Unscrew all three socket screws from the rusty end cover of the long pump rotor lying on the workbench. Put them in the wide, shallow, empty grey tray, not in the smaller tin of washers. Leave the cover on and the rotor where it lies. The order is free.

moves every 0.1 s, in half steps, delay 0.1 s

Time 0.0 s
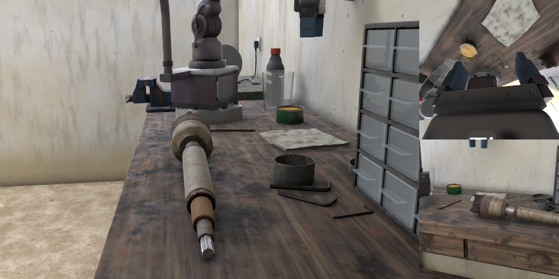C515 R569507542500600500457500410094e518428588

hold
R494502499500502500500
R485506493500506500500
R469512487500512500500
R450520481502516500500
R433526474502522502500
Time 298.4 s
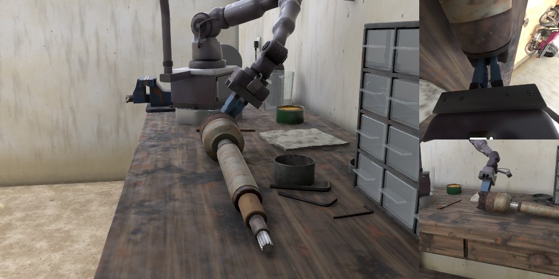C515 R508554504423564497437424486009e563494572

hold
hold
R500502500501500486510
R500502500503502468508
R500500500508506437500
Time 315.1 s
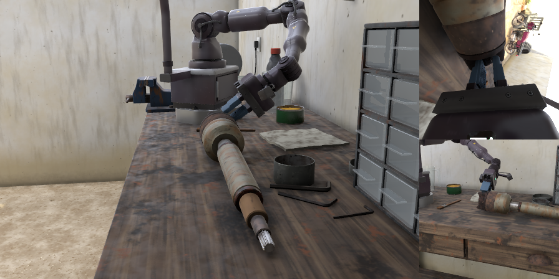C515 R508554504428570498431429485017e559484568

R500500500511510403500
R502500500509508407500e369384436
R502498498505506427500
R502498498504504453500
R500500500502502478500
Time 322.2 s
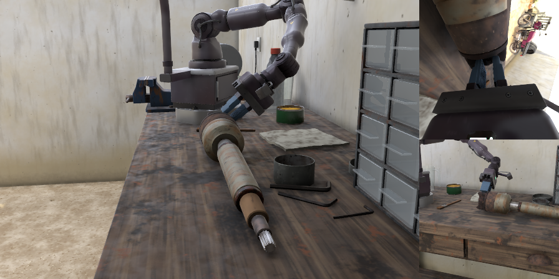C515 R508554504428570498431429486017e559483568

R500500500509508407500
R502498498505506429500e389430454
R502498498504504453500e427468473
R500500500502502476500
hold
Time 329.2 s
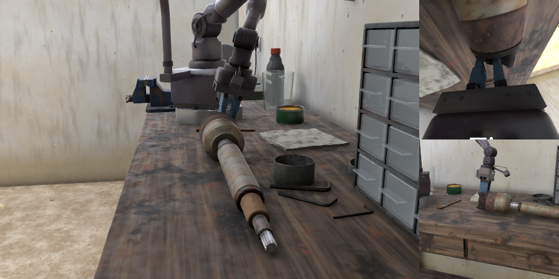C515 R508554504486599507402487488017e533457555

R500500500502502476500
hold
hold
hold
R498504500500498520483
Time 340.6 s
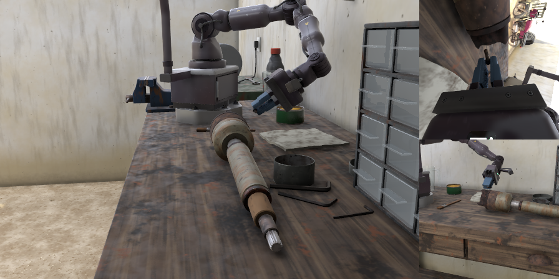C515 R529551509420560505440420504009e562488572

R538494472474552474500
R537496470473554472500
R537496470473554472500
R537496470473554472500
R537496468473554472500
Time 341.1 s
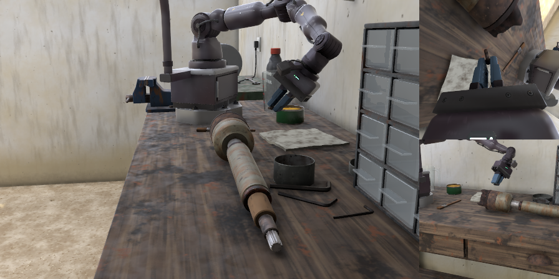C515 R539549502443579522436440549009e555486562

R539494468473554472500e478492476
R539494466473554472500
R539498464473554472500
R541502462473554472500
R542510460473554472500
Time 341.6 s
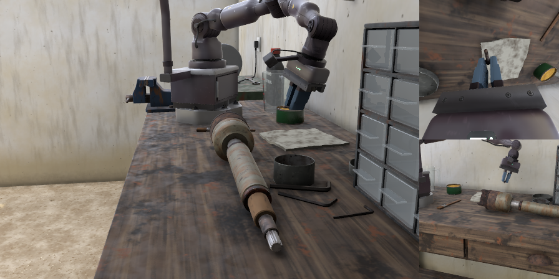C515 R550548493478595520462472588009e549483555

R542518458471554473500
R544522456471554473500
R544526456473554472500
R542526454473554472500
R542526454473554472500e513518507
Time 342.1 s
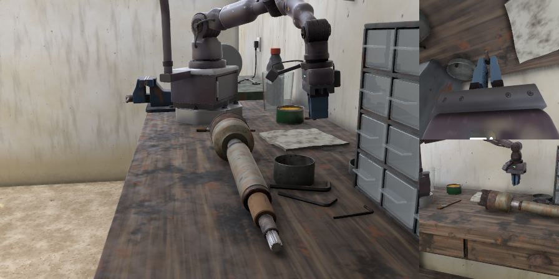C515 R562553481510599498509501600009e547483553

R542526454474554474500
R540526454474554474500
R536524458476548476500
R531520465478540480500
R522514476485528485500
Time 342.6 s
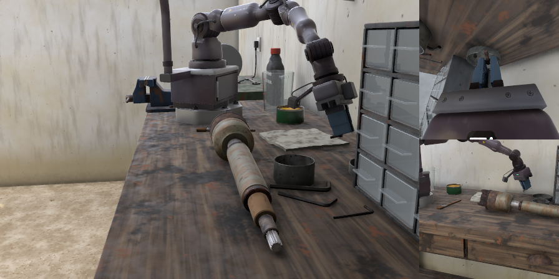C515 R573559468525590465558514580009e550489555

R513508487489518491500
R505504493
hold
hold
hold
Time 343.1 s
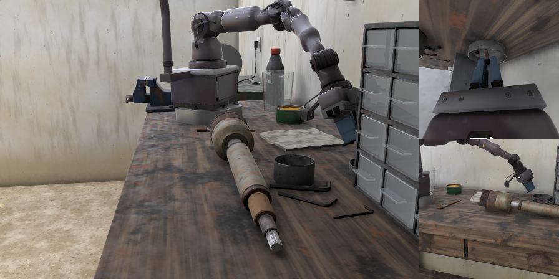C515 R576561465526585454571516569009e551492556

hold
R505500489496500498500
R510500475491502495500
R516504460485502491500
R522510454481500490500
R518518458481500490500
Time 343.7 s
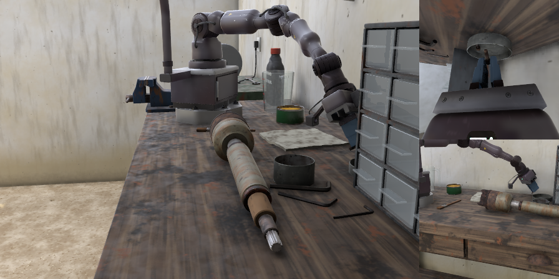C515 R579562458529580447572518567009e549496553

R513524469481500490500
R510528481485500491500
R509526487491500495500
R505516491
R502510496
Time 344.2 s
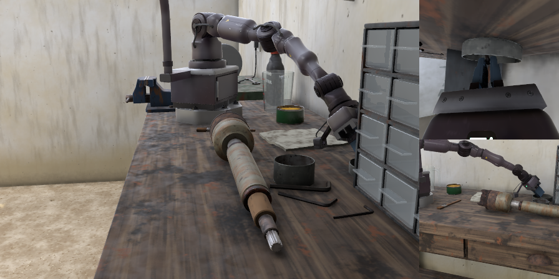C515 R583569452535570438574521564009e542508548

hold
hold
hold
R502500502500500500510
R502500502500500500507
R500500500
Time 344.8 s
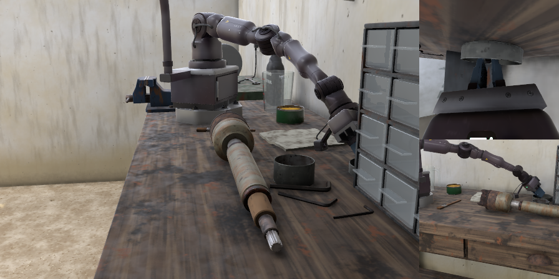C515 R583569452535570438574521564018e541509548

hold
hold
hold
R500496500
R498488504
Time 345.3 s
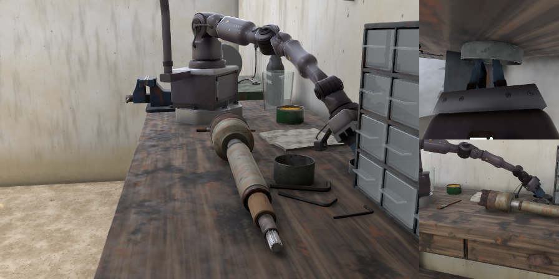C515 R582569452535570438574521564016e541509548

R493474513504500502500
R488460521513500507500
R488456525517500510500
R488464521517500510500
R491478515513500507500
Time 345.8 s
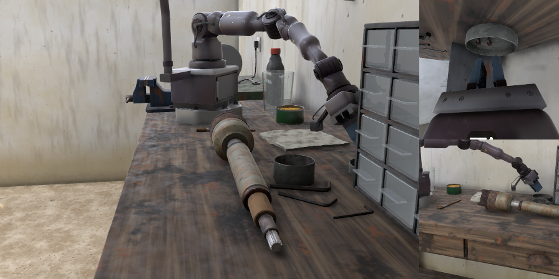C515 R580560456531577444573519566016e547498551

R495490507
hold
hold
hold
R492494505503494506540
R483488514507488511540e507486505
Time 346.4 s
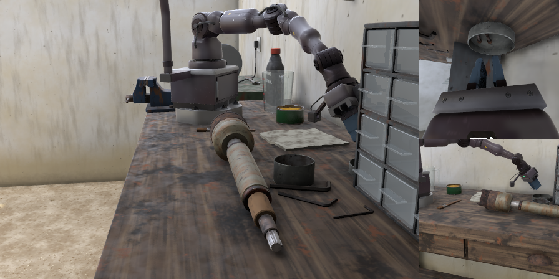C515 R579558458529580448572518567016e547494552

R470476525512478519540
R455468536515468527533
R444464545515458531500
R438464550515450531500
R434472550513444527500
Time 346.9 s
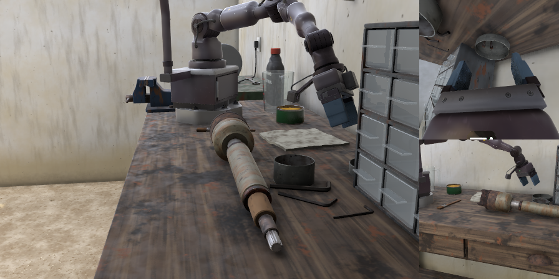C515 R569552465523590463549523584080e549485554

R436480550508440521500e495452511
R438488550506436518500
R438492548503434514500
R438494548503434512500
R438492548505434512500
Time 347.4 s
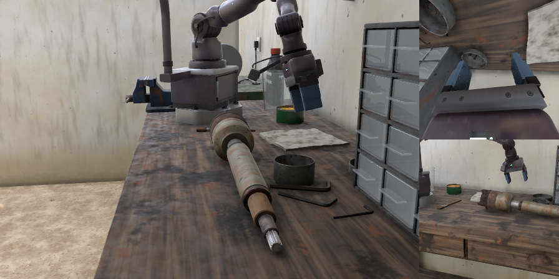C515 R550546480521596482484521596080e545468557

R438492548505434512500
R438494548503434512500e482470506
R438494548503434512500e484472505
R436492548503434512500e482472506
R436492546503434510500e482472506
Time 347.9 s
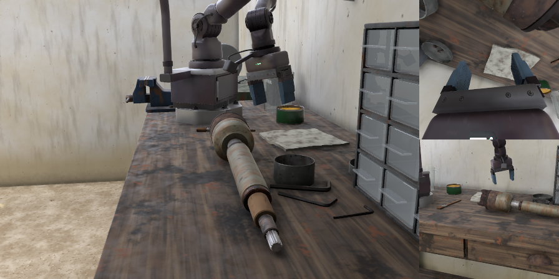C515 R533544493517599497428514568080e539459559

R438494546503434510500
R436494546503434512500
R438492544503436512500
R443492539503442510500
R453494535503450510500
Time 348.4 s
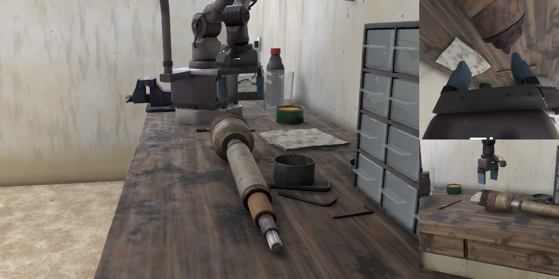C515 R515542506505600507401504514080e534451561

R466496525503464508500
R479498514502478504500
R490500505
R496500502500498500500
hold
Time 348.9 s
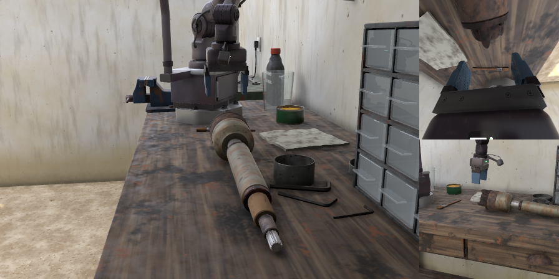C515 R508541510499600509401500490080e532449562

hold
hold
R496502496501500494460
R489504493501502484460
R481508490501504470460
R475512486504504455479
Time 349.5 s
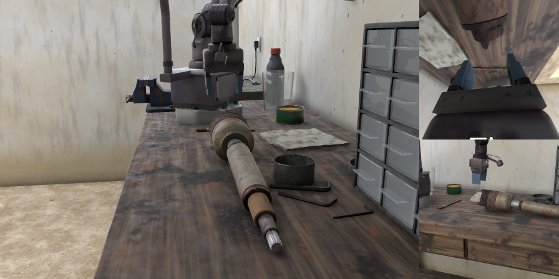C515 R507542509508599509401509491043e526448558

R468514483505504445500e414524442
R464516481506504439500
R466522481506506435500
R470526485506506435500e416576442
R477528488505506441500e443586449
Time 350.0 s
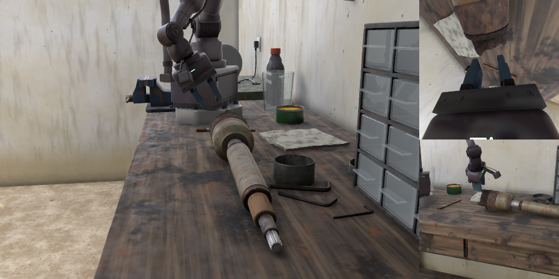C515 R499546505554583513417555496033e505456545

R483528492504506451500e458584462
R490520497503504466500e470562475
R494514499502502480500e481540488
R496506498501502490500e491520495
hold
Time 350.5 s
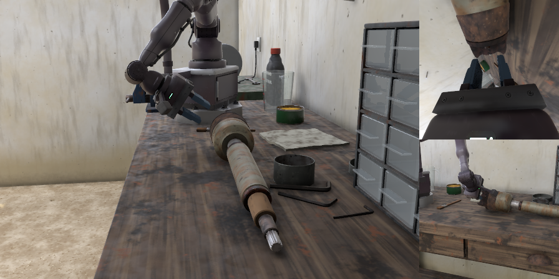C515 R494553503584553513446584502033e494476535

hold
hold
hold
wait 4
R510506501500498502486
R518510500499498506500e528504499
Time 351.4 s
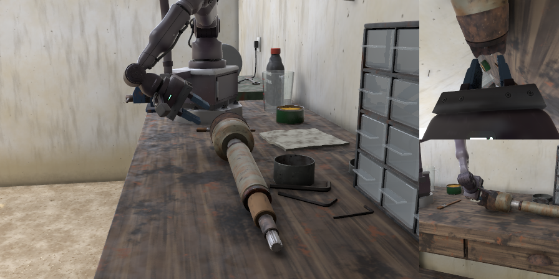C515 R495553503584553513446584502030e494476535

R524512500499500508500e540506498
R526514502501500508500e536504501
R522514502
R516510501
R510508501
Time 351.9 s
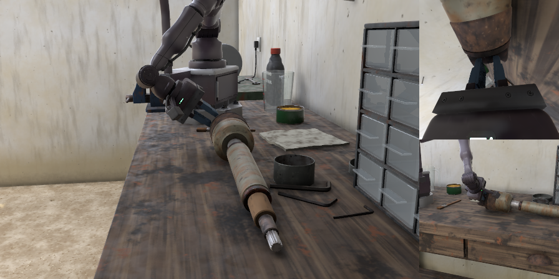C515 R501556503581558513442581501019e502477535

R506506499
hold
R502500500
hold
hold
R498500500500500500482
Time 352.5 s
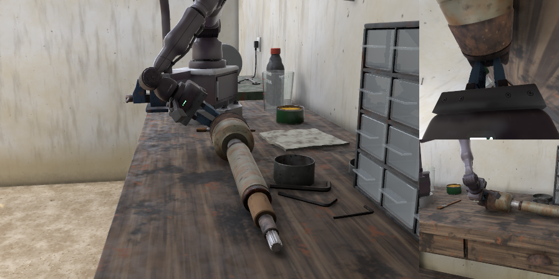C515 R502557503581558513442581501019e502477535

hold
R500500500
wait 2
R504498500499500506500
R508496501497500512500
R514494501498500520500
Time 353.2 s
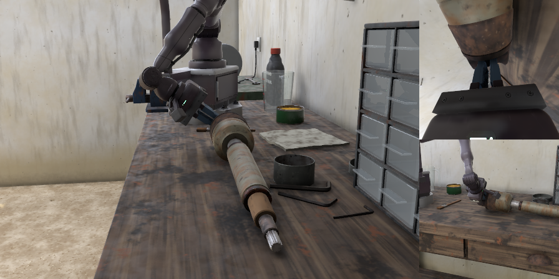C515 R503557503579560513439579501008e505476535

R520492502498500526500
R522492502497500530500
R522494502497500528500
R516494502498500522500
R512496501499500514500
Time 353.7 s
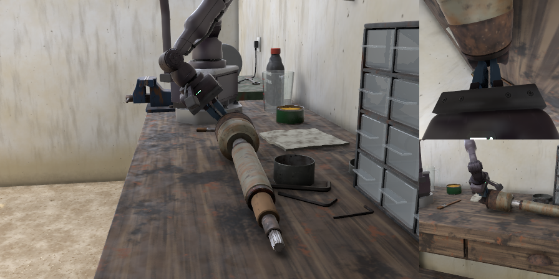C515 R508555504560579511421561499008e518468541

R506498501499500506500
hold
hold
R500500500499500510500
R500500500498498522500e536498515
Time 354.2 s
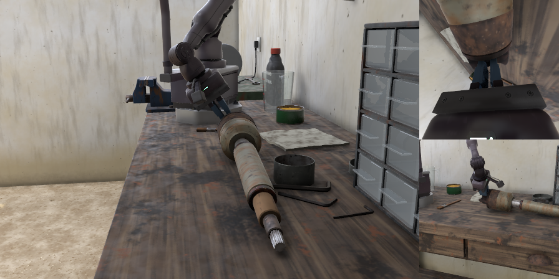C515 R509555504556582511417556499008e520467542

R498502500498498524500
R494502501498498524500
R496502500498498522500
R496502500498498522500
R496502500498498522500
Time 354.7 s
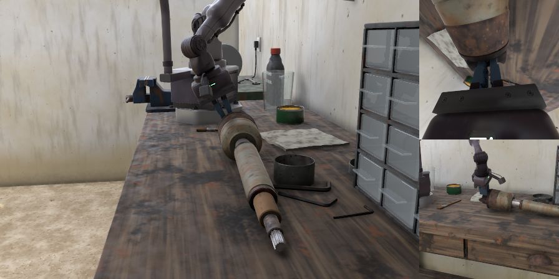C515 R509555504539591511408540497008e528466546

R496502500498498522500
R492504501498498524500
R490504501498500524500
hold
hold
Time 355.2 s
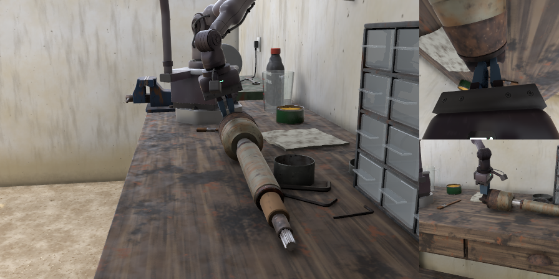C515 R510554504522597511403523492008e535466550

R488506501499506510500
R490506501
hold
R490506501499506506510
R490504501500508498509
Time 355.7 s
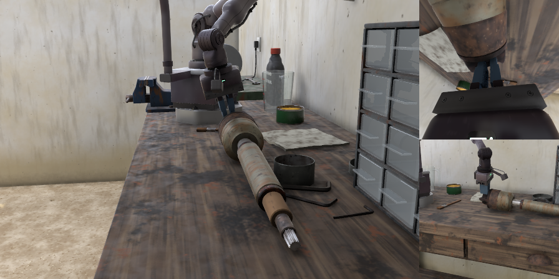C515 R510554504521597511403522492008e535466551

R490502501501508484500
R498500500502508458500e445500469
R500498500504508435500e415508454
R500498500503506427500e401522451
R502498498503506429500
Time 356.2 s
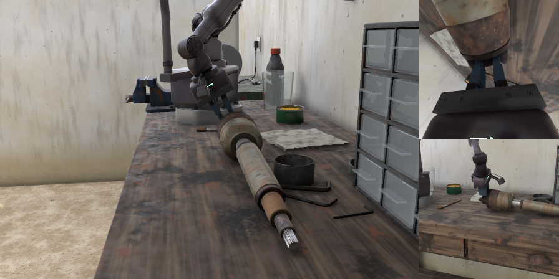C515 R509555504550586511414551499017e523467544

R502500500503506443500
R502500500501504464500
R502502500501502484500
R502504500502500496500
hold
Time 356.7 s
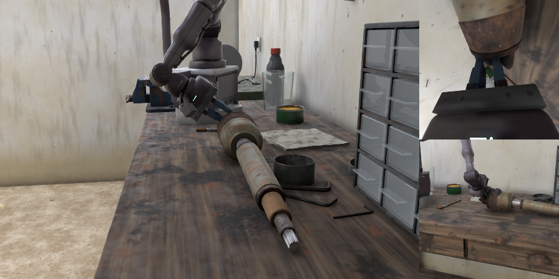C515 R509554504583555510445583503017e506474536

hold
R502504502499498514483
R500504502499498530500
R500504502498496546500
R498508500497494558500e579472531
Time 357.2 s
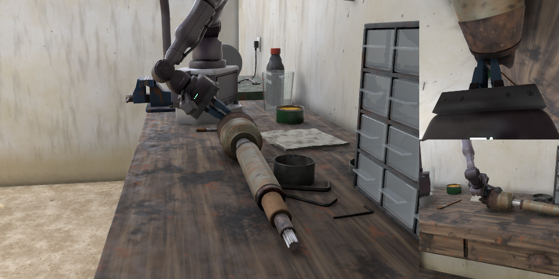C515 R509554504578562510437578502009e509471538

R498508500498494564500e592478540
R500508502496496569500e595486545
R502506502496496569500e595498549
R502506502498496560500
R500506500500496538500
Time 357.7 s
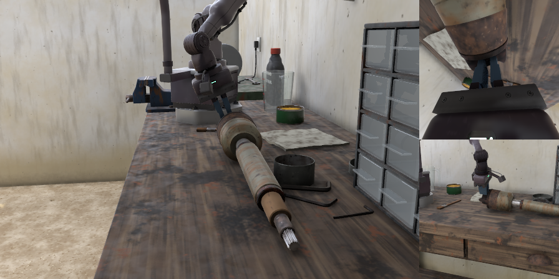C515 R509554504524597509403525495009e536466551

hold
hold
R504504502501502490510
R504504502504504476508
R502502502505504451500
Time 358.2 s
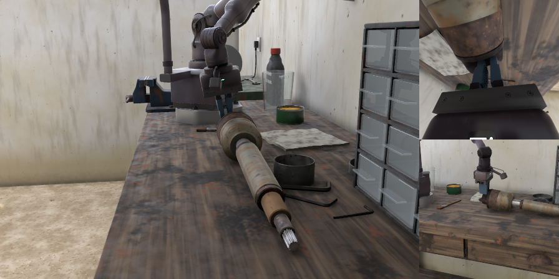C515 R509554504520598509402521495018e534466550

R500500500506506431500e405504449
R500498498505508421500e394522446
R500498498503508423500e399536453
R500498500503506442500
R502500500502502462500
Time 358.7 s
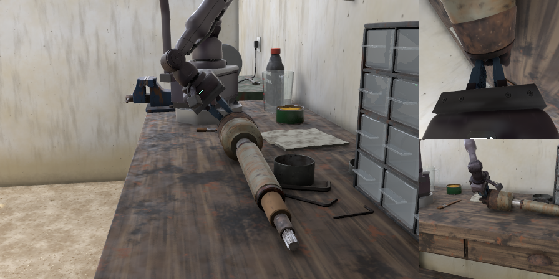C515 R509554504575565510434575502017e509472537

R502502500500502482500
hold
R500502500500500500500
hold
hold
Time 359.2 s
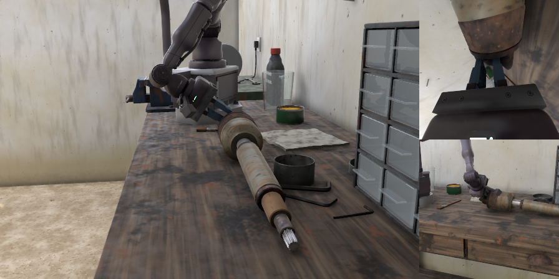C515 R509554504583554510445584503017e505474536

R500502500499498516483
R500504500499496536500
R502508502498496560500
R502508502496494583500e613464550
R500508502497492593500e630484562
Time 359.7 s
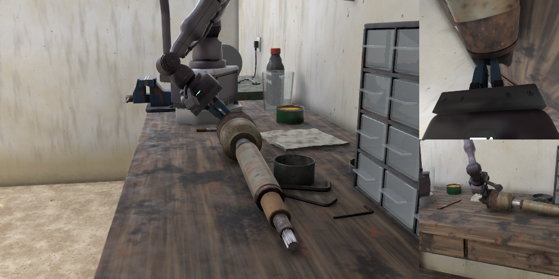C515 R509554504566574510426567500009e514468540

R500506502496492589500e622506563
R502506500497496555500
hold
hold
hold
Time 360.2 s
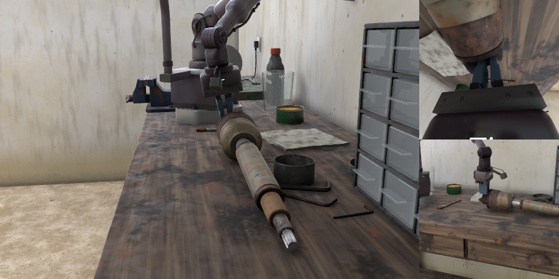C515 R508554504514599509401514494009e538466552

R504504502503502490510
R504502502504502474508
R502502500505504449500
R498498500505508427500
R498496500504508417500e390524444
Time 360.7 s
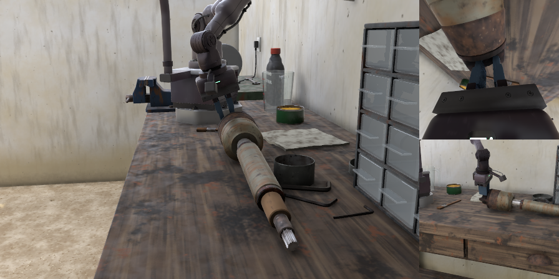C515 R509555504542590511409542497017e522466544

R500498498503508421500
R500500498502506440500
R502500500502504460500
R504502500502502480500
hold
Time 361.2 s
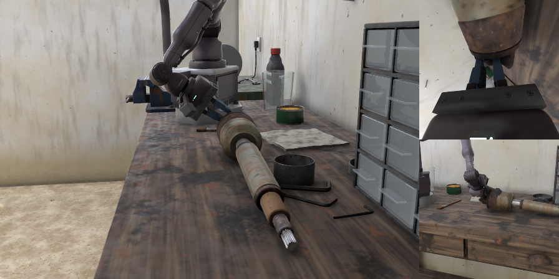C515 R509554504584554510446584503017e505474536

hold
R500504500500498518483
R500506500498496538500
R500508502496494565500
R502508502496492587500e619460551
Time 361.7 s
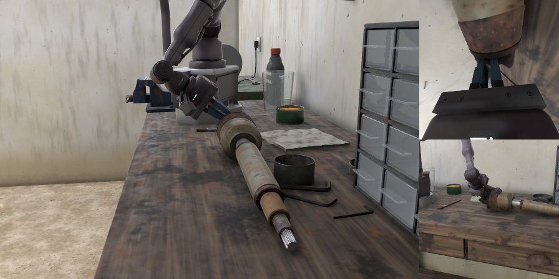C515 R509554504578562511438578502009e508471537

R502508502495492597500e638478563
R500508502495492593500e629502566
R502506502497494557500e580512543
R502506502500498520500
hold
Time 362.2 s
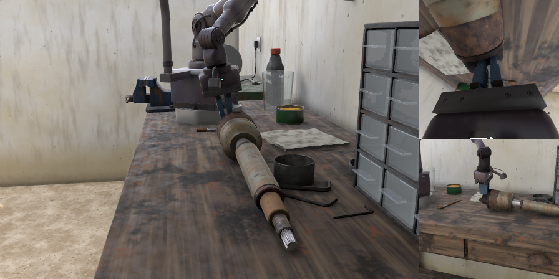C515 R509554504515598509401516494009e537466552

hold
R504504502503500490510
R504502502504502474508
R502502502505506449500
R498498500505508427500
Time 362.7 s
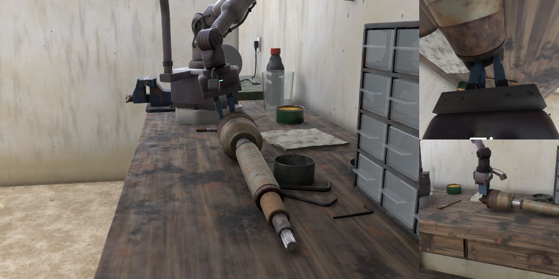C515 R509554504524597510403524495017e534465550

R498496498505508419500e388524444
R500498498503506421500e397542451
R500500500502506438500e421542467
R500500500502504460500
R502500500500502482500
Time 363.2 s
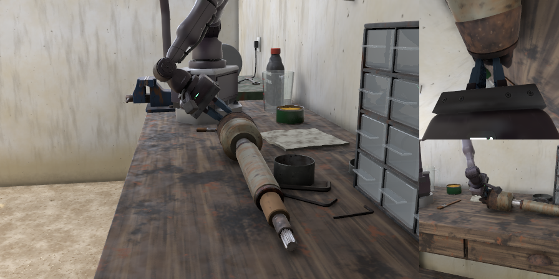C515 R509554504582556510443582503017e505474536

hold
R502502500500500500500
hold
R500502500500500502483
R500502500499498516500
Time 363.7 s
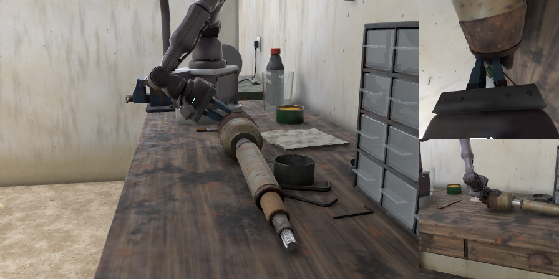C515 R509554504585552510447585503016e504474536

R498508500499496536500
R502508502498494562500
R502510502496494587500e617460549
R502510502497492597500e636478564
R500508502496492591500e629504564
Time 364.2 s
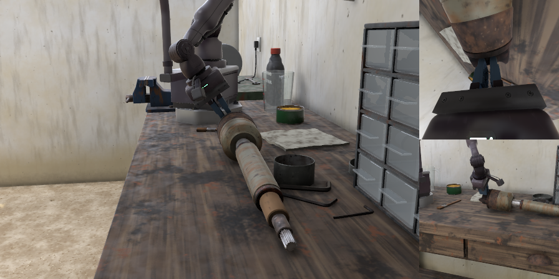C515 R508554504538592510408538497008e527465547

R502508502497496557500e580514541
hold
R500508500502500504500
hold
R504506502502500500510
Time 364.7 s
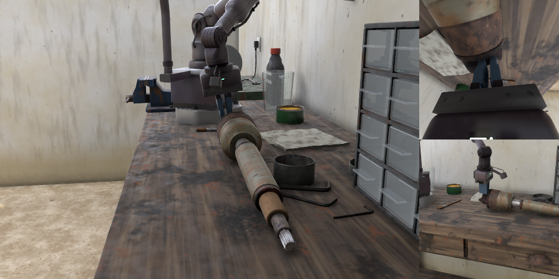C515 R508554504514599509401514494008e537466552

R504506502503502490509
R502502500504504476500
R500502500503506449500
R500500500505506425500
R498498498504506417500e386524444
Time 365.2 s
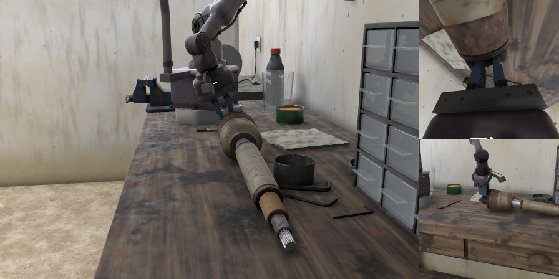C515 R509555504542590511409542498017e529465547

R500498498503508421500e397542451
R500498500502506440500e423542467
R500500500502504460500
R500500500502502480500
hold
